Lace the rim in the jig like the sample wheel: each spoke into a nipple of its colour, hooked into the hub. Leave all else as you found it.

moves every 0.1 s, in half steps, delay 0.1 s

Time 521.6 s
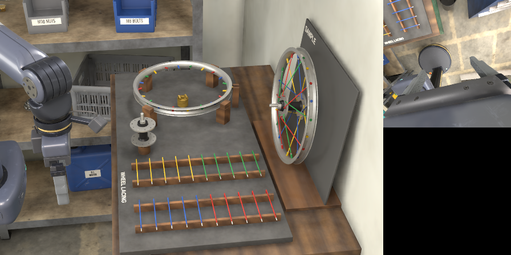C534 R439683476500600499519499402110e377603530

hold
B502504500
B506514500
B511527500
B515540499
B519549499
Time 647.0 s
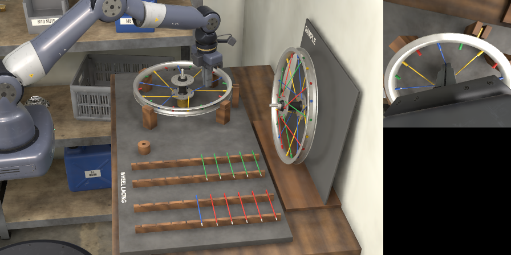C534 R514738669504600502556500417001e442648629

hold
R497498497501500499500
hold
hold
R499498499500500500513
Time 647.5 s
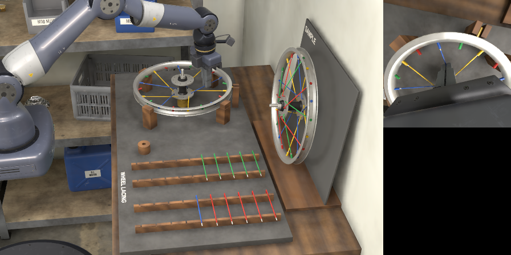C534 R514738669506600504556500417001e441646629

hold
hold
hold
R498496496
R498480493500502500500
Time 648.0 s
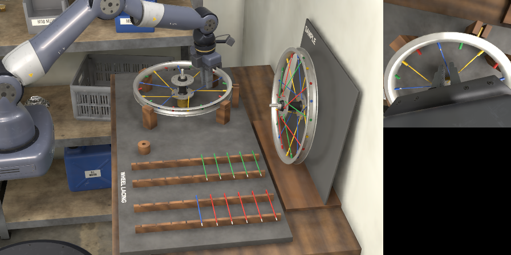C534 R514738669506600504557500417014e441646629

R498462487500504500500
R496454463501510501500
R496454434503518503500
R495464405503530503500
R494478388504538504500
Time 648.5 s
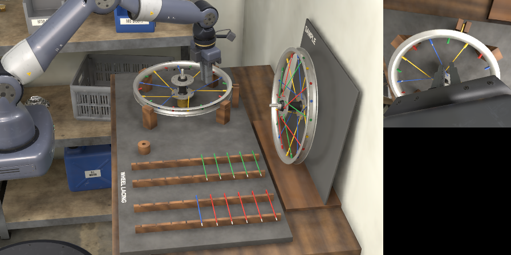C534 R513729659505600505547502412014e438637621

R493488379504544504500
R493494376504548504500
R493500376506552505500
R493504379506554505500
R493508379505554507500
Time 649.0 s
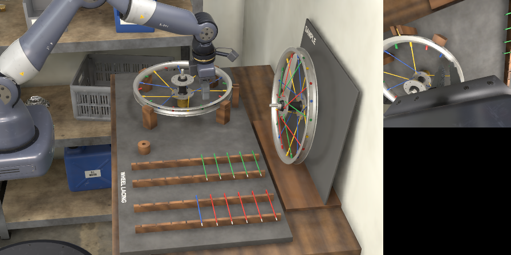C534 R512727629504600508509507401014e436629606

R493508379505556507500
R494510380505556507500
R494512380505556510500
R493514379505558510500
R494514380503556508500
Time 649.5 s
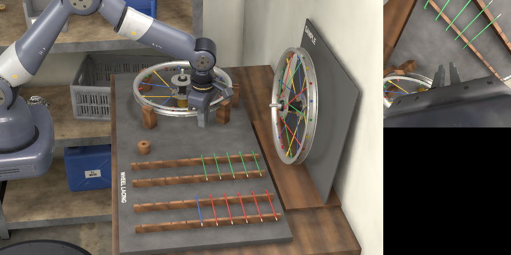C534 R510730596502599511456511411014e436628590

R494514377503556508500
R493514379505554510500
R493516379505554510500
R494516380502552510500
R494516383500546508500
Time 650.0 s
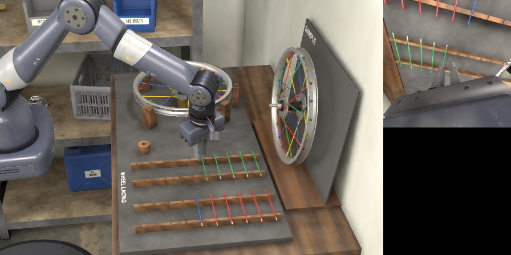C534 R509734562500599516416509446014e438633573

R493516381500544508500
R493516390502538507500
R495518408502530507500
R496524434502520504500
R497526456499512501500
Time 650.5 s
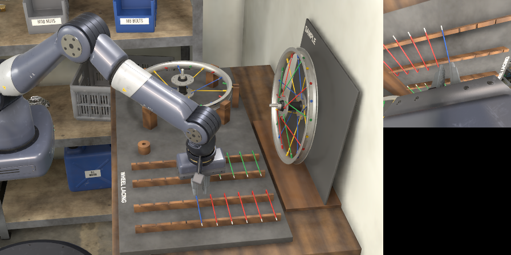C534 R507739532498598518402502481014e440643556

R498516479
hold
R499498501500500500500
hold
hold
hold
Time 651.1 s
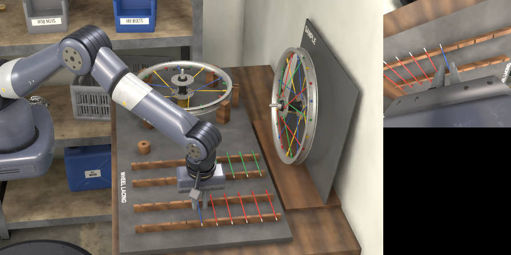C534 R507743526498598518401501487014e441647553

hold
hold
R499500504
hold
R497498503
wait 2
